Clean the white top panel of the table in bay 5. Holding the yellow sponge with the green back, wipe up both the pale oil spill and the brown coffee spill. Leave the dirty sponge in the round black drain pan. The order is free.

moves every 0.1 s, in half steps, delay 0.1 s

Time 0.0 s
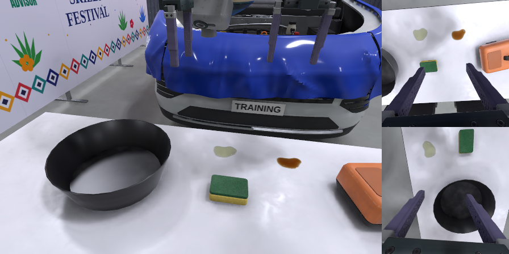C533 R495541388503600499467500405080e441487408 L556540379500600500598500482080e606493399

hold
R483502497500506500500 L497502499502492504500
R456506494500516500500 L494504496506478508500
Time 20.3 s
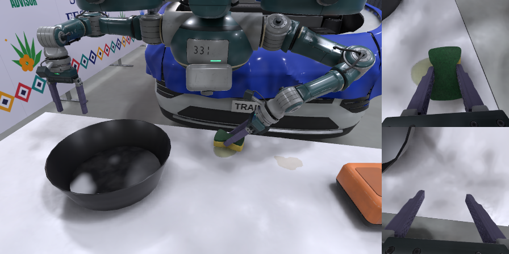C533 R400595423499600496401500516080e411535479 L530616409438574524535499594040e616551414

L479502444
L479502444
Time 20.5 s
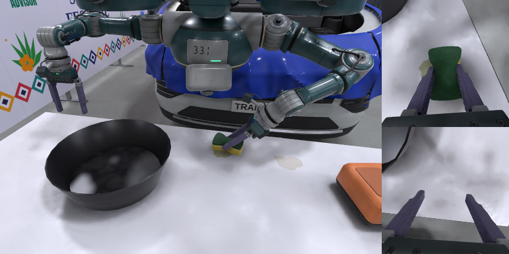C533 R400595423499600496401500516080e411535479 L528616404438574524536500593040e614553412

L479502444
L481502448
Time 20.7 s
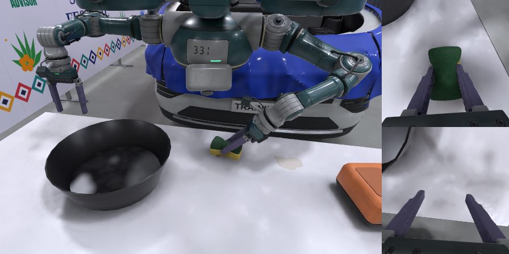C533 R400595423499600496401500516080e411535479 L526616398438575524536500593040e611554409

L485502458
L496502494
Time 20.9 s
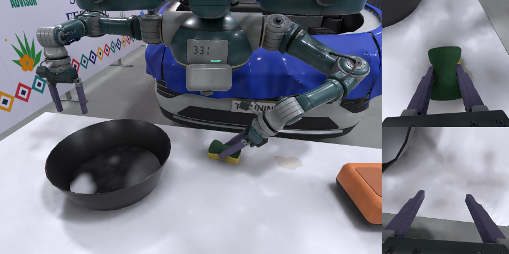C533 R400595423499600496401500516080e411535479 L524616393438574524536500593040e608555406

L507502530
L517502558
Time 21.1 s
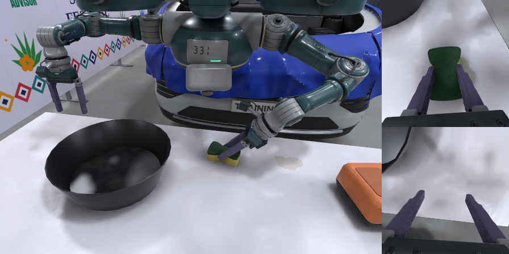C533 R400595422499600496401500516080e411535479 L524616393438575523535500594040e607556405

L521504570
L523504570
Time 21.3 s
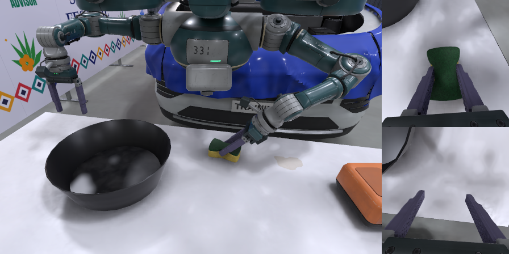C533 R400595422499600496401500516080e411535479 L526616401438575523535501594040e612554410

L519504560
L506502522
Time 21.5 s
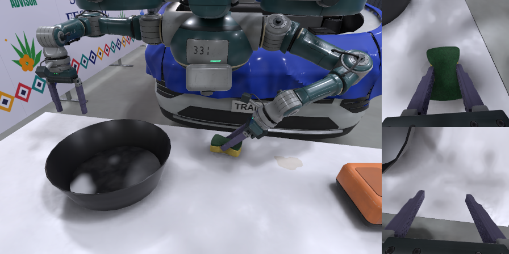C533 R400595422499600496401500516080e411535479 L528616405437575522535501594040e613554411

L490502482
L481502450
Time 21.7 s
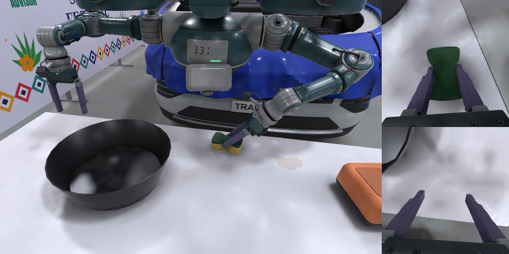C533 R400595423499600496401500516080e411535479 L528616407438575523535501594040e615553413

L477502438
L477502432
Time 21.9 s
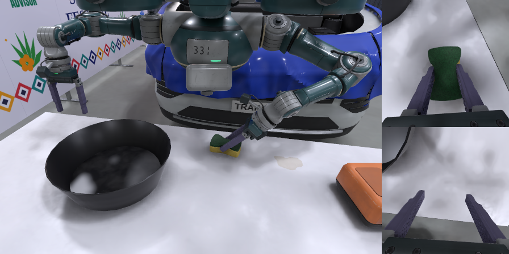C533 R400595423499600496401500516080e411535479 L525616400438575524535500593040e611555409

L477496434e467502463
L479470446e475488468
